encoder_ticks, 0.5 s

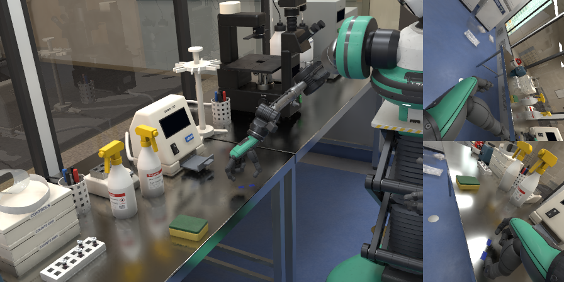R joints -39 39 33 126 26 -57 59, 350 -462 30, 16 16 -97, 70 -72 -1, 37, tips 15 11 114, 15 83 115, 7 43 74, -10 40 66, -21 39 60. L joints 15 26 -6 115 74 -59 63, 501 75 220, -5 -99 -13, -93 -1 37, 96, tips 15 12 123, 21 -106 124, 4 -106 125, -13 -107 122, -28 -104 102. Torso joints 227. Camera 1524 229 764, -76 -52 -40, -54 84 -8
1600,2492,2418,3484,2349,1396,2720,37,15,11,114,15,83,115,7,43,74,-10,40,66,-21,39,60,2222,2348,1982,3360,2887,1373,2765,96,15,12,123,21,-106,124,4,-106,125,-13,-107,122,-28,-104,102,227

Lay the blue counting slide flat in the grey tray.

1613,2491,2379,3467,2313,1410,2744,43,15,7,119,15,87,120,7,43,75,-10,40,67,-21,39,60,2222,2348,1981,3359,2887,1374,2764,96,15,12,123,21,-106,124,4,-106,125,-13,-107,122,-28,-104,102,228
